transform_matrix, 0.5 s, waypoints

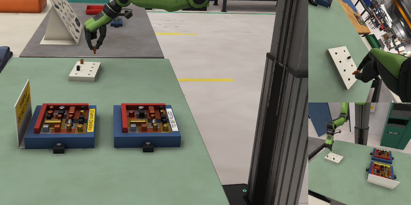R 634 -193 100, 6 -24 -97, 97 25 0, 0, tips 15 36 124, 17 57 126, 6 45 63, -10 43 56. Base. Camera 707 1435 558, -18 -90 -39, -98 18 4
matrix: -0.247 0.967 0.061 0.634 0.938 0.255 -0.237 -0.193 -0.244 -0.001 -0.970 0.100; gripper: 0.000; thumb: 0.015 0.036 0.124; index: 0.017 0.057 0.126; middle: 0.006 0.045 0.063; ring: -0.010 0.043 0.056
base: 0.000 0.000 0.000

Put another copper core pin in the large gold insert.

matrix: -0.251 0.966 0.061 0.635 0.937 0.258 -0.235 -0.192 -0.243 -0.001 -0.970 0.100; thumb: 0.019 0.050 0.119; index: 0.018 0.043 0.120; middle: 0.006 0.045 0.062; ring: -0.010 0.043 0.055
base: -0.003 0.000 0.109
